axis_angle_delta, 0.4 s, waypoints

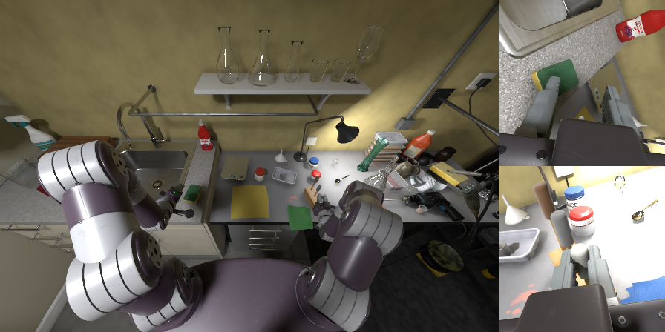R 488 -386 917, 94 -22 -26, -23 -97 0, 17. L 417 310 1079, 82 12 -57, 52 -58 63, 51. Base. Head 0 48. Camera 21 -1 1686, 67 0 -74, 0 -100 0

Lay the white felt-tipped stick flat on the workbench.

right position: 0.0 0.0 0.3; rotation: -0.62 0.58 0.53 0.1; gripper: 1.3
left position: 0.0 0.0 0.0; rotation: -0.99 0.04 -0.16 0.1; gripper: 5.2
base: 0.0 0.0 0.0
head: -0.5 -0.1
